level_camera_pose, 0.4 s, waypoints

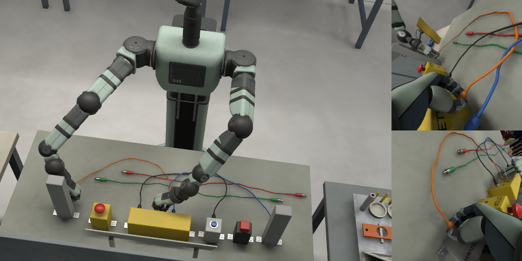R -392 1694 907, -38 92 -13, 92 37 -7, 10, tips 14 29 104, 20 52 105, 5 52 105, -9 37 47. L -14 1691 865, -3 99 -17, 99 0 -16, 10, tips 13 -28 105, 20 -51 105, 5 -50 105, -9 -36 47. Base. Camera 1740, 6 80 60, 100 -7 0
R402923477462592487592537493010t500500500i500500500m500500500r500500500 L496923466497599483599500484010t500500500i500500500m500500500r500500500 B500500500

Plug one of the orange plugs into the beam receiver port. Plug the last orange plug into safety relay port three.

R402922474462591481593537493000t502529485i497483494m499485493 L497922464496597478599501485000t503469484i497516494m499515493
